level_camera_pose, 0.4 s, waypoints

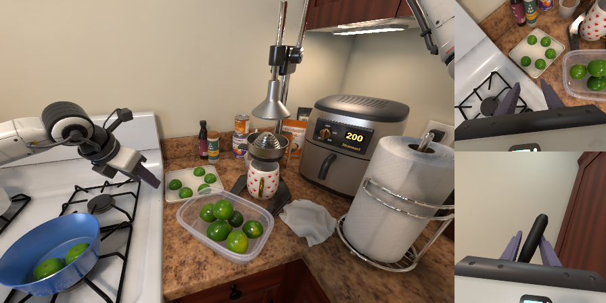R 194 -232 618, -27 -31 91, 96 -18 23, 44. L -235 333 435, 15 85 50, 93 5 -37, 55. Base. Head 0 29. Camera 1377, 0 48 88, 100 0 0
R548442404473469591596482523044 L441583359515585550593505463055 B500500500 E500500

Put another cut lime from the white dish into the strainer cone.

L463592389509573568599504483055
